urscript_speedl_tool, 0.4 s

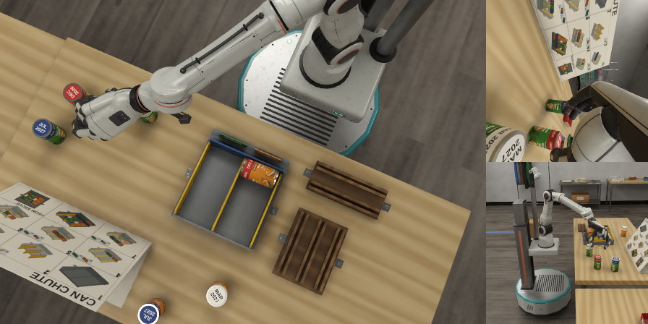R -376 1083 322, -57 66 49, -65 -1 -76, 74, tips 21 19 177, 34 114 178, 9 114 178, -14 57 93, -30 55 84. Base. Camera 1220, 1 99 16, 100 -1 0

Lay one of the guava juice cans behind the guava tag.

speedl(in_tool([-0.079, 0.037, 0.123, 0.09, -0.39, 0.07]), a=5)
rq_move(117)
set_thumb([0.000, 0.000, 0.000])
set_index([0.000, 0.000, 0.000])
set_middle([0.000, 0.000, 0.000])
set_ring([0.000, 0.000, 0.000])
set_little([0.000, 0.000, 0.000])
set_base([0.000, 0.000, 0.000])
